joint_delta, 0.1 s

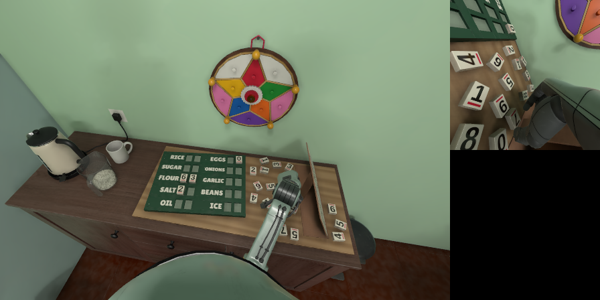R joints 47 5 108 -2 -67 -42, 444 -423 56, -13 -48 -87, 96 -27 0, 26, tips 19 25 149, 20 87 150, 8 53 89, -13 49 79. Torso joints 674. Base. Head -16 49. Camera 105 -22 832, 63 -19 -75, -28 -96 0

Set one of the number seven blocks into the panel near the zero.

R500497490500514500496t500502500i500498500m500500501r500500501 B500500500
